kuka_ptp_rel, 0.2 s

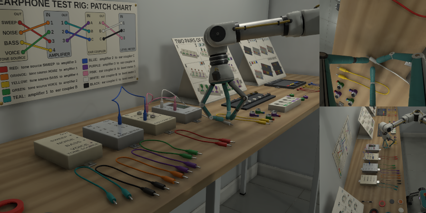R joints 97 64 -98 98 97 -92 44, 536 -412 -5, -23 4 -97, 96 -18 -23, 23, tips 0 -18 168, 15 9 167, -15 9 168. Torso joints 260. Base. Camera 68 509 318, 62 -75 -25, -77 -63 0

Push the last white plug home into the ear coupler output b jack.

PTP_REL {A1 -0.47, A2 -0.12, A3 -0.38, A4 -0.13, A5 -0.30, A6 0.76, A7 -0.07}
GRIP(22.8)
